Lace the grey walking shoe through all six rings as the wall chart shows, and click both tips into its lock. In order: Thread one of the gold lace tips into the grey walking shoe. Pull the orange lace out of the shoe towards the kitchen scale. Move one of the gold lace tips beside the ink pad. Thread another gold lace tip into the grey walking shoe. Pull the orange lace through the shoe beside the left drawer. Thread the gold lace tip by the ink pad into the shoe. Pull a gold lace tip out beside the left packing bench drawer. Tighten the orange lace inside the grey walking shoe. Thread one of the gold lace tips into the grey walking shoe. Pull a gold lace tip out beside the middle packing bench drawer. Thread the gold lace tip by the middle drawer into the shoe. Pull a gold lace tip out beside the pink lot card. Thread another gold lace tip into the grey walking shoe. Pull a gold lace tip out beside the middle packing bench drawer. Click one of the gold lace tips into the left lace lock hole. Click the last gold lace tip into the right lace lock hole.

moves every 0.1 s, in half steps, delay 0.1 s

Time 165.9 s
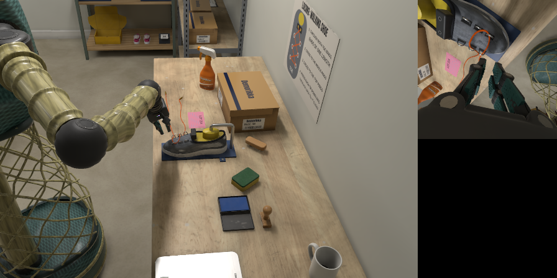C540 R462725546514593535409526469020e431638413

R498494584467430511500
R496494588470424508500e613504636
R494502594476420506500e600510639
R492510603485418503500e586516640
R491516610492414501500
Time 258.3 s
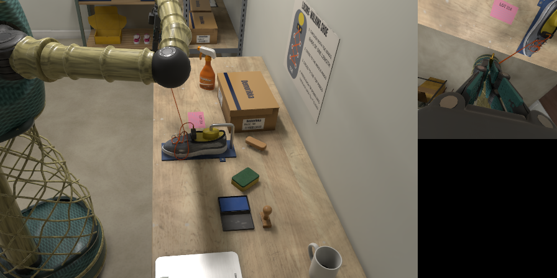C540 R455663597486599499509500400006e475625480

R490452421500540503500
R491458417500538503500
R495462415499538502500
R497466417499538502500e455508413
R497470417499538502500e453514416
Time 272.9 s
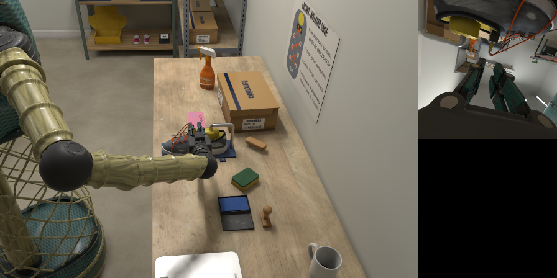C540 R494714524486517597401500486020e417646404

R504472480447500492500
R502478486460500492500
R496484489471500497503
R490486487477498499500
R482482475474498497515e485480490
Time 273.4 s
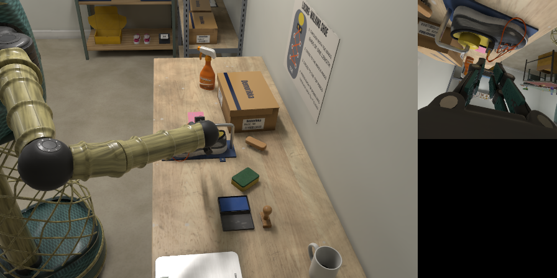C540 R495707517489557582401500487021e411639399

R471472457461498494500
R464464444451500493514
R465462442448500493500
R472468453454498496503
R482478469469498497500
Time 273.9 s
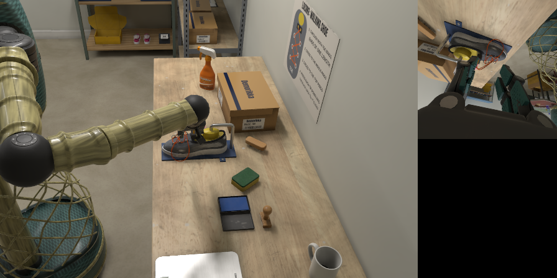C540 R489699505493582556401501486048e403631396

R489488483483500499500
hold
hold
hold
hold
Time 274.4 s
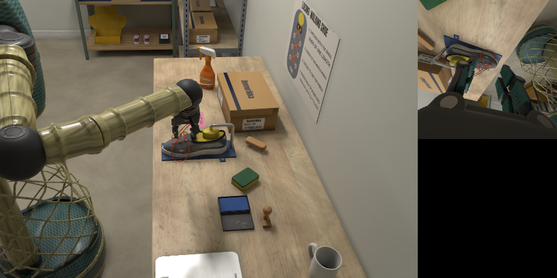C540 R485695501495590543401501486050e401629395

hold
R504502495
R505504494
R505504494
R503500497
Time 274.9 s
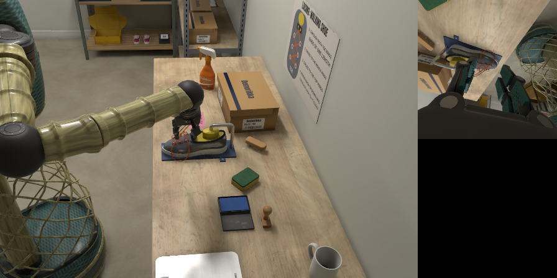C540 R486696500494590543401500486050e401629395

hold
hold
hold
hold
hold
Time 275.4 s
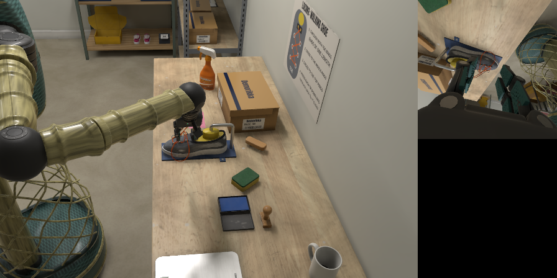C540 R487696499494590543401500486050e401629395

hold
hold
hold
hold
hold
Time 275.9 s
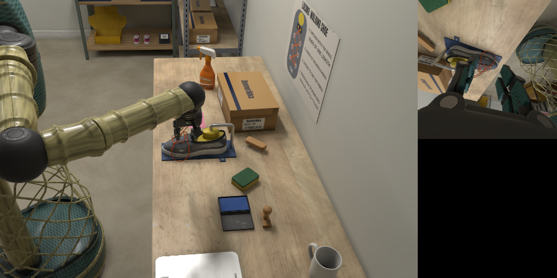C540 R487696499494590543401500486050e401629395

hold
hold
hold
hold
hold
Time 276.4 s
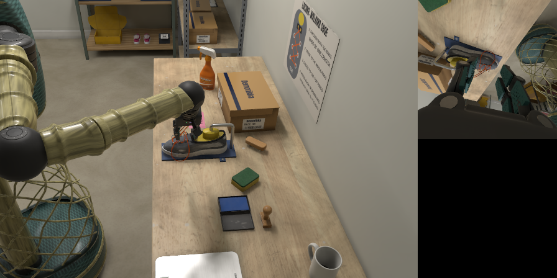C540 R487696499494590543401500486050e401629395

done
